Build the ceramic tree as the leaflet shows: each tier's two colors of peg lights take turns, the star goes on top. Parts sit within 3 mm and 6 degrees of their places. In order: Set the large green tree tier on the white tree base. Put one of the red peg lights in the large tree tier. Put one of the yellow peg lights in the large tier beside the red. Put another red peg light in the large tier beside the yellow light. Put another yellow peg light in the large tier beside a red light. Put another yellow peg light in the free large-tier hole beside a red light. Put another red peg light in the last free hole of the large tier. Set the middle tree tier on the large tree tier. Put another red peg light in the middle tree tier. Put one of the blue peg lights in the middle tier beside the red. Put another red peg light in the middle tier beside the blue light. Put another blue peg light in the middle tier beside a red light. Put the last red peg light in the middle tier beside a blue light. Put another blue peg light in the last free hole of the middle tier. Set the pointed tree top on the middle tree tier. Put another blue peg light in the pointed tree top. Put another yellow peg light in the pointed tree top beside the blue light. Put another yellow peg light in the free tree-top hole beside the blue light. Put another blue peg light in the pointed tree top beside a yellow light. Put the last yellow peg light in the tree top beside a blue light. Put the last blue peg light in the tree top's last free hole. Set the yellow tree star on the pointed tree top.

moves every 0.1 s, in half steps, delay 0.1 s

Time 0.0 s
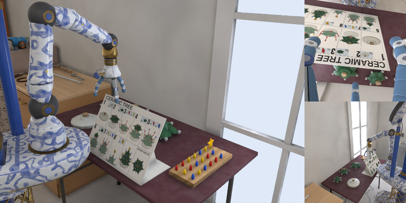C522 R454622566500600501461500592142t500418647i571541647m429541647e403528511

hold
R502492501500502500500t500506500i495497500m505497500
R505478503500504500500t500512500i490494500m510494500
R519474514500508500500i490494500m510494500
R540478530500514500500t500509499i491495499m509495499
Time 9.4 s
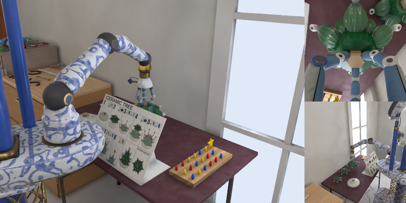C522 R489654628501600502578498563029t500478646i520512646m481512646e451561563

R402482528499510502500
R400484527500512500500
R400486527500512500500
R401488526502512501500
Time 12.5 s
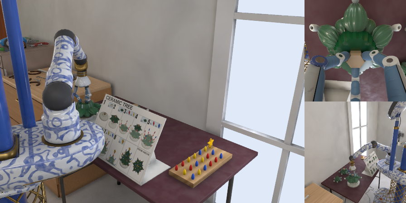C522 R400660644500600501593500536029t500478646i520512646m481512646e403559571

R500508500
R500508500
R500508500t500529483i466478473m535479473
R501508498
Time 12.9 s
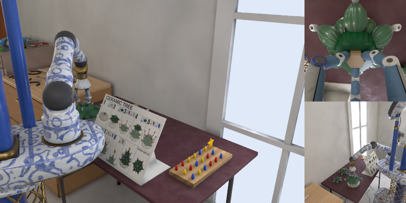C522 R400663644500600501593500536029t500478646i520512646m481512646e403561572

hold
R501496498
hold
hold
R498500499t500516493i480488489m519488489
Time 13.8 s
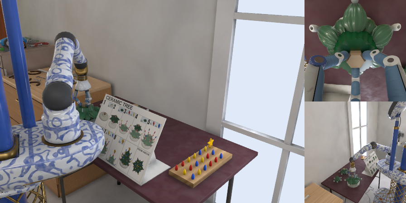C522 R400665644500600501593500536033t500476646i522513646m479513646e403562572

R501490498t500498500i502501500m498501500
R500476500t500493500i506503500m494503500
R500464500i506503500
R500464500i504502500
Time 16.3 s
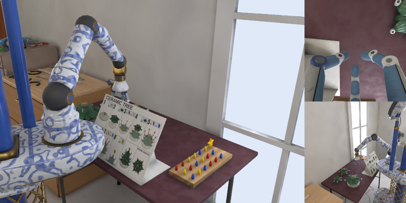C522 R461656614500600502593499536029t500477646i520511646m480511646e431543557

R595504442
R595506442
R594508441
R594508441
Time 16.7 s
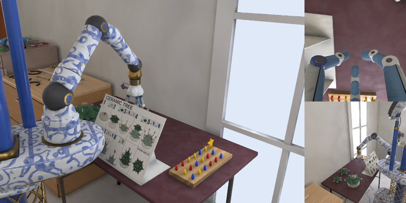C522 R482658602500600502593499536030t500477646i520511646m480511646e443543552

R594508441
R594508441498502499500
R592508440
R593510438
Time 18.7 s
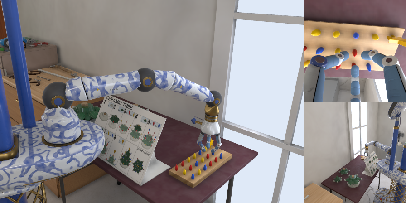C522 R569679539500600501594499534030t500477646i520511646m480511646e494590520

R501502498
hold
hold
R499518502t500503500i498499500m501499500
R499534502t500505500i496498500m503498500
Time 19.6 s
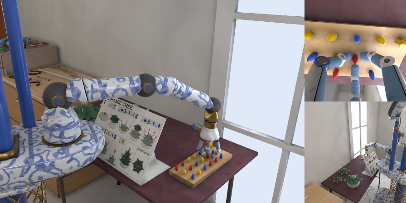C522 R569687539501600501594499534020t500483647i516509646m483509646e494596520

Rt500505500i496498500m504498500
Rt500505500i496498500
Rt500505500i496498500m504498500
Rt500499500i498499500m504498500
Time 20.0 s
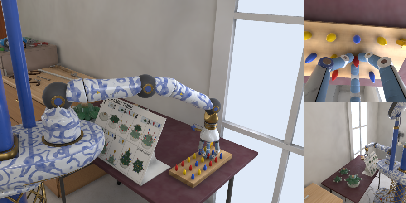C522 R569687539501600501594499534012t500488647i512507647m486508646e494596520

R500492500t500503498i496498498m503498498
R500482500t500506496i492495495m507496496
R500464500t500509496i490495494m508496495
R500454500t500506497i493496496m507497496
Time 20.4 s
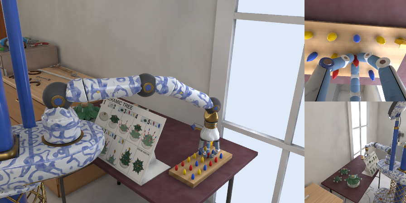C522 R569685539501600501594499534010t500489646i511506647m487507646e494594520

R498468499499502502500
R498488499
Ri493495496
Ri492495496m507496497
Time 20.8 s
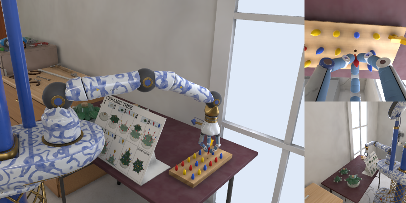C522 R569679539500600500594500533009t500490646i511506646m488507646e494590520

R501498503t500506497m507496496
R502486508i492495495
R501470517m508496496
R495454530499500497500i491495495
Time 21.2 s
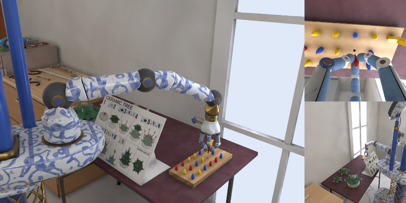C522 R569677540500600500594500533009t500490646i511506646m488507646e494590521

R482444543
R462436554501500498500t500507497m508495496
R446434560502500497500
R432438564i490494494m509495495
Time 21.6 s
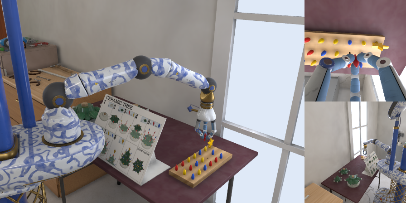C522 R564664550502600501594497533009t500490646i511506646m487507646e490578525

R423446563501500498500t500507496m510495495
R420452561501500498500
R416456559501500498500
R414460559502500497500
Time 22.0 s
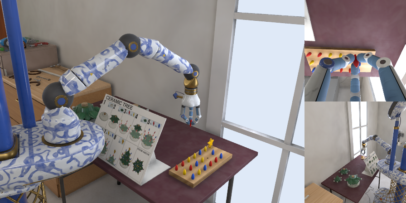C522 R547653563505600502594494533008t500490646i511506646m488507646e478558532

R412462558
R410464557501500498500e433448524
R408468556502498497500
R407472555502500497500
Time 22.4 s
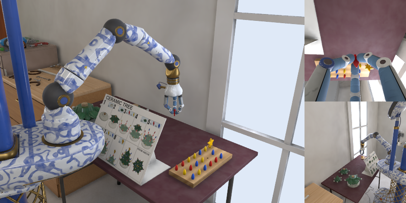C522 R527645576508600503594491533008t500490646i511506646m488507646e464544537

R408474553502500497500
R405474554
R403476553499500497500
R404480551500500496500
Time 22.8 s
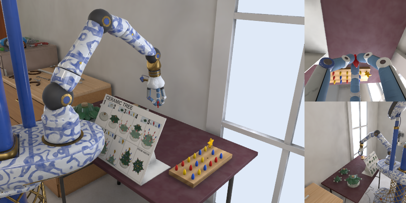C522 R504639589512599505593487534008t500490646i511506646m488507646e446534540

R402482552502500497500
R403482550502500497500
R403484550503500495500
R401488549501500494500
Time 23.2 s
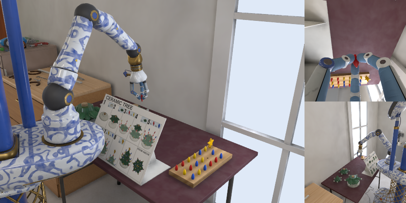C522 R485635599515599506593484533008t500490646i511506646m488507646e436530540

R399488548500500496500
R399490548502500497500
R399492545502500497500
R399496545502500497500
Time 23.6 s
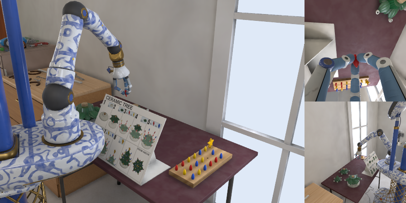C522 R463633609519598508592480533008t500490646i511506646m488507646e424528542

R398498547502500497500
R397500544502498497500
R396502541503498495500
R396506541503500495500
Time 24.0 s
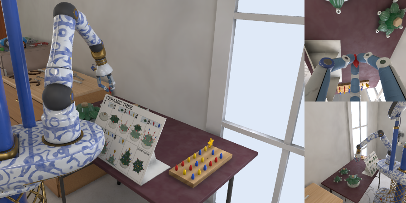C522 R440633619522597509591477533008t500490646i511506646m488507646e414529545

R396510541502500497500
R396514539502500497500
R397516537502500497500
R396522534502500497500
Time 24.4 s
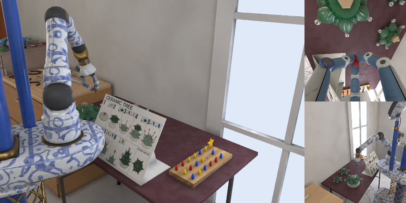C522 R417635627525596510591473532008t500490646i511506646m488507646e403534550

R397528530502500497500
R399534526502500497500
R401542523502498497500
R405552516502498497500
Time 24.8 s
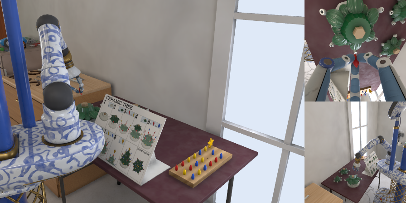C522 R392643634528595511590470532008t500490646i511506646m488507646e388545557

R409560509502500497500
R420570500504500498500
R434576492
R454568488503500499500
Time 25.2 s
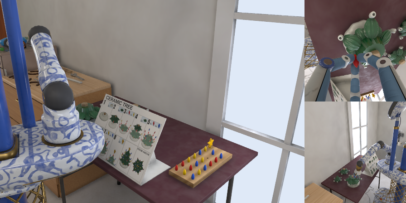C522 R374658634531594512589467532008t500490646i511506646m488507646e377557561

R469558485
R482542487
R492526490500500500500
R496512495
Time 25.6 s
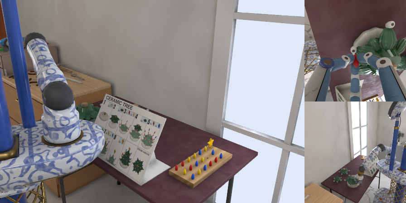C522 R370668632531594513589466531008t500490646i511506646m488507646e373562562

hold
hold
hold
R500504500504500490500
R500508500506500483500
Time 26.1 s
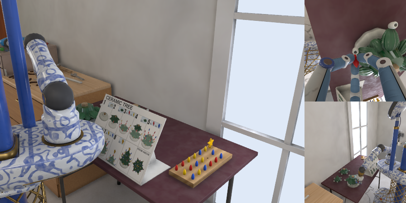C522 R369669632531594513589466531008t500490646i511506646m488507646e372563562

R500510500504500486500
R503512502
R506514501
R506514501
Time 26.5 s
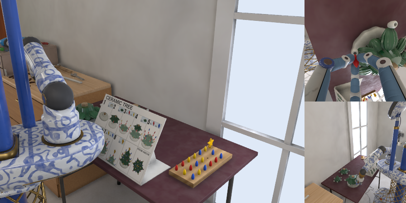C522 R370671632539591515586458530008t500490646i511506646m488507646e368567561

R506514501
R506514501
hold
R502502501
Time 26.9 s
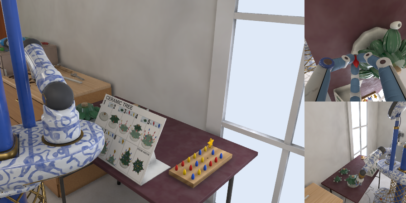C522 R371674632539591515586458530008t500490646i511506646m488507646e368568562

hold
hold
Rt500505497i492496496m507496496
R498498499503500499500t500502499i497499499m503499499
Rt500499500i501500500m499500500
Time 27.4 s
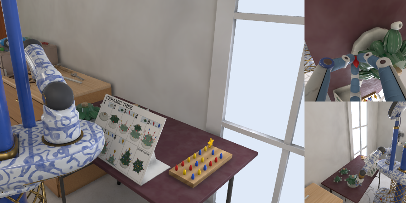C522 R371675632539591515586458530009t500490646i511506646m488507646e368569562

R498496499t500499500i501501500m499501500
R498496499t500498500i502501500m498501500
R498494499t500498500m498501500
R497488498t500493500i505503500m495503500
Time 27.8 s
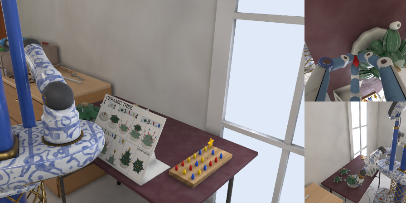C522 R370674632539590516586457530013t500487646i513507646m486508646e367568561

R495480497t500491500i506504500m494504500
R492470495t500492500m496503500
R492464495i504502500
R495474497m499501501
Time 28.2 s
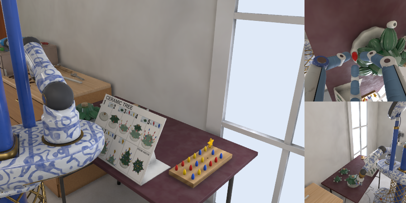C522 R369670632539591516585458530026t500479646i518510646m481511646e367565560

hold
Rt500499500
hold
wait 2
R506484506
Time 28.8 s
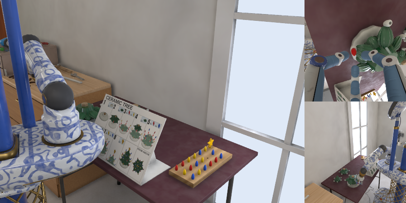C522 R368666631539590516585458530030t500477646i520511646m480512647e368564559

R513466510499500502500
R523452512
R538440512499498502500
R561436508499498502500
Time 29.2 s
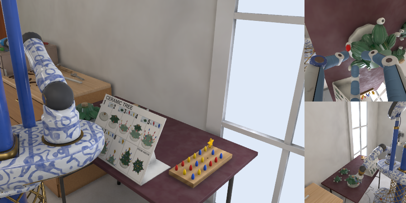C522 R372659634538591516586458530030t500477646i520511646m480512647e372558558

R582436501498498503500
R594446493
R600456487496500502500
R603466482496498502500
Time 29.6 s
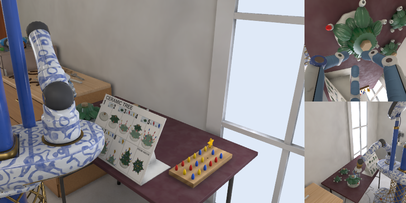C522 R388647634536592516586460532030t500477646i520511646m480512647e381548556

R605474479498498503500
R607482472497498505500
R606488470495498504500
R606492470496498502500
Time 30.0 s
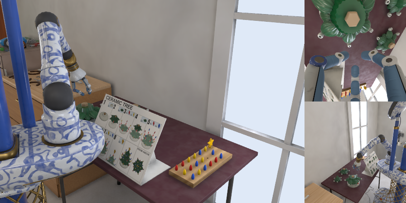C522 R410641629533593515587464534030t500477646i520511646m480512647e394538552

R604494469498498503500
R606498467497498505500
R606500467497498505500
R605504464495498504500
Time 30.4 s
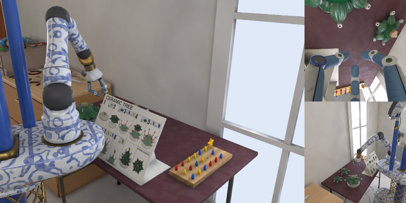C522 R437640622530595513587468537030t500477646i520511646m480512647e409533549

R603506463497498505500
R603508463497498505500
R603508463497498505500
R603510460497498505500
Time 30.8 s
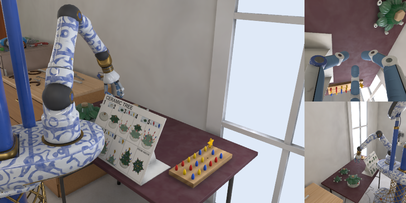C522 R459642614526596511588472539030t500477646i520511646m480512647e422532547

R603512460497498505500
R603514460497498505500
R602516462497496505500
R601516459497496505500
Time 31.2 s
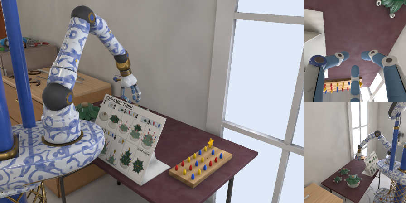C522 R479644607522597509588476541030t500477646i520511646m480512647e432533546

R599518458498498503500
R599520458500498504500
R599522455499498506500
R599524455497498505500
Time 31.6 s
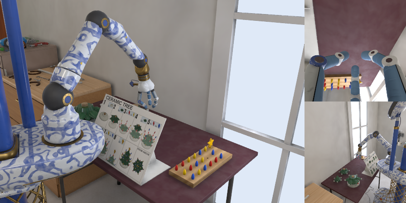C522 R501648598518598508588480544030t500477646i520511646m480512647e447538544

R597524454498498503500
R597526454498496503500
R595526453498496503500
R593528452498498503500
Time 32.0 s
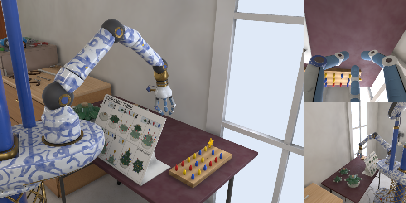C522 R523654588514599506587485546030t500477646i520511646m480512647e463547541

R592530451498498503500
R593534449
R591536448501498503500
R588538446501498503500
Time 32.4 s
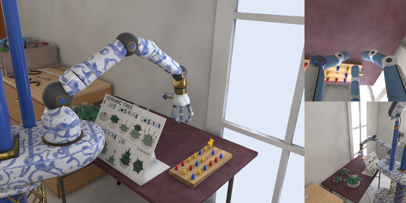C522 R543661578511599505587488548030t500477646i520511646m480512647e476559537

R584540444499498502500
R576544442499498502500
R567548443
R547546447500500500500
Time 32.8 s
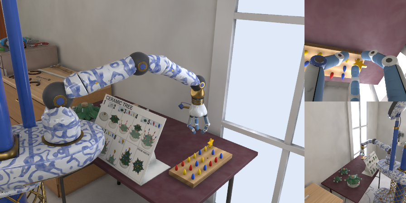C522 R562669565508600504587491549030t500477646i520511646m480512647e488578530

R528540456498500499500
R512528470498500499500
R500520481
R499508490
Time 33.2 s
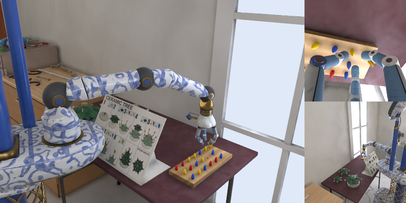C522 R569678556507600503587492549030t500477646i520511646m480512647e492591526

R499502497
hold
hold
hold
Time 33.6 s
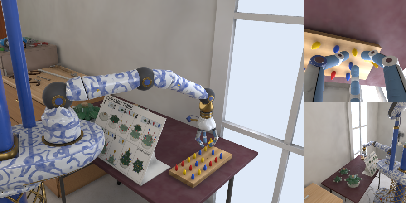C522 R569680554508600503587492549030t500477646i520511646m480512647e492590525

hold
R499516502499500502500t500504501i496498501m505497500
R499534502
R500536500t500504500i496498500m505497500
R500526500t500506500i495497500m505497500
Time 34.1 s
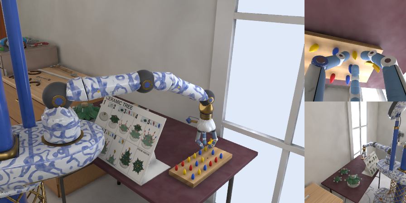C522 R569683555507600503587493549025t500480647i518510647m483510647e493594526

R500514500t500506500i495497500m505497500
Rt500505500i495497500m505497500
Rt500506500i495497500m505497500
Rt500506500i494497500m505497500
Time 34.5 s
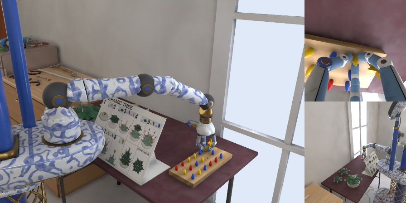C522 R569687555507600503587493549012t500486647i512507647m488507647e493597526

Rt500503499i496498498m504498498
Rt500505496i492495494m508495494
R500494500t500508494i488493491m512493491
R500482500
